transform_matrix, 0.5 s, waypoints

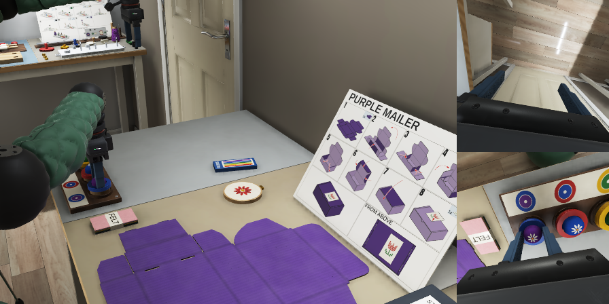R 499 -280 54, 0 0 -100, 0 100 0, 39. L 810 415 233, 0 0 -100, 0 100 0, 110. Base. Camera 321 -1417 647, 39 81 -43, 90 -44 -1
right matrix: -1.000 -0.003 -0.002 0.499 -0.003 1.000 -0.001 -0.280 0.002 -0.001 -1.000 0.054; gripper: 0.039
left matrix: -1.000 0.000 -0.002 0.810 0.000 1.000 0.000 0.415 0.002 0.000 -1.000 0.233; gripper: 0.110
base: 0.000 0.000 0.000

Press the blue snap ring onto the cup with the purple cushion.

right matrix: -1.000 -0.003 -0.002 0.499 -0.003 1.000 -0.002 -0.279 0.002 -0.001 -1.000 0.035
left matrix: -1.000 0.000 -0.001 0.809 0.000 1.000 0.000 0.416 0.001 0.000 -1.000 0.233
